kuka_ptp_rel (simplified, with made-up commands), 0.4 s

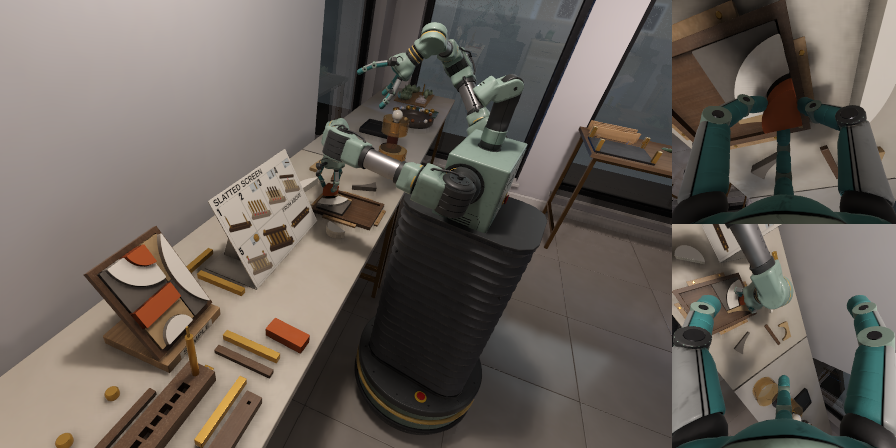R joints 131 31 -78 109 -115 108 -95, 457 -65 482, 60 23 -76, 69 -62 36, 142, tips 0 -82 147, 71 41 147, -71 41 147. L joints 96 5 -107 70 127 -92 -65, 565 -6 81, 2 1 -100, 91 42 2, 39, tips 0 25 146, 25 -15 147, -24 -14 146. Torso joints 323. Base. Camera -120 1146 827, 40 -72 -57, -83 -54 11

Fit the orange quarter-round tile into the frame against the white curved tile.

L: PTP_REL {A1 -0.31, A2 -0.05, A3 -0.50, A4 -0.40, A5 -0.12, A6 0.96, A7 -0.58}
L: GRIP(23.5)
